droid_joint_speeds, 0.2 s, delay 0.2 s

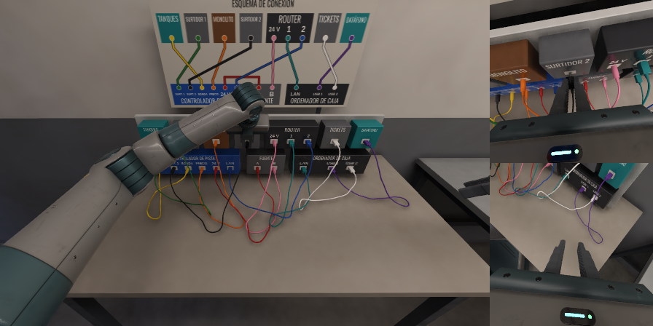R joints 128 96 -109 107 106 -77 -23, 503 -553 243, 47 33 -82, 57 -82 -1, 30. L joints 80 8 -65 79 43 -94 59, 798 -10 200, 57 0 -82, 0 -100 0, 13. Torso joints 647. Base. Head 0 36. Camera 139 -1 589, 81 0 -59, 0 -100 0

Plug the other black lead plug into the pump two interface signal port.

[0.00, 0.01, 0.00, 0.01, 0.00, 0.00, 0.00, 0.77, 0.01, -0.03, 0.00, -0.11, -0.01, 0.05, -0.06, 1.00, 0.000, 0.000, 0.000, 0.00, 0.00, 0.00]
